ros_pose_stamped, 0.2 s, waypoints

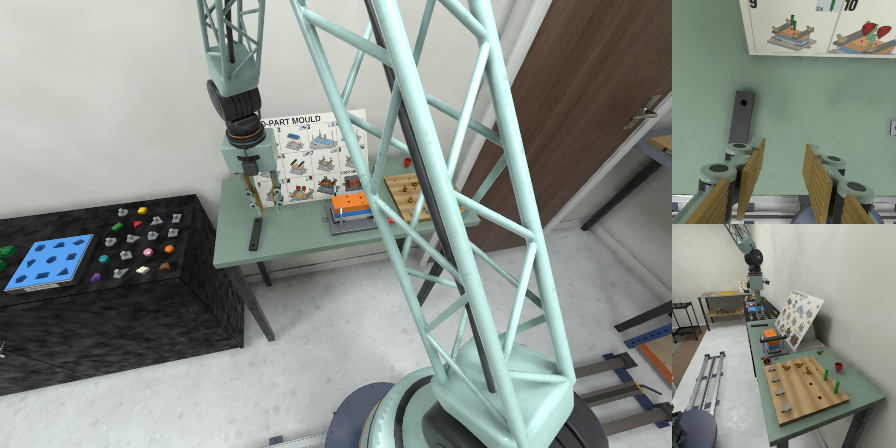R 666 285 124, 0 -2 -100, -12 -99 2, 42. Camera 55 195 726, 63 -13 -76, -20 -98 0
pose: {position: {x: 0.6658, y: 0.2850, z: 0.1237}, orientation: {x: 0.998, y: -0.059, z: -0.001, w: 0.011}}
gripper: {position: 0.0423}

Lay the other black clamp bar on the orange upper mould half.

pose: {position: {x: 0.6645, y: 0.3285, z: 0.1017}, orientation: {x: 0.998, y: -0.069, z: 0.001, w: 0.000}}
